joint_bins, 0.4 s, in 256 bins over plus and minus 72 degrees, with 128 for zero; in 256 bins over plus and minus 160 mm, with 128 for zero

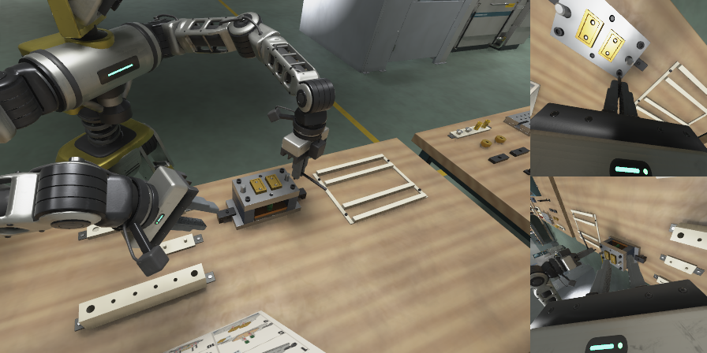R joints 93 66 -81 99 -63 63 -125, 499 -212 238, 30 64 -71, -29 -64 -71, 28. L joints 105 3 -115 46 118 -84 20, 579 60 158, 0 0 -100, 30 95 0, 5. Torso joints 413. Base. Camera 696 -438 627, -27 66 -70, 89 45 8

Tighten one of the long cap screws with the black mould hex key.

128 128 128 128 128 128 128 64 129 127 123 128 132 131 127 0 127 128 128 128
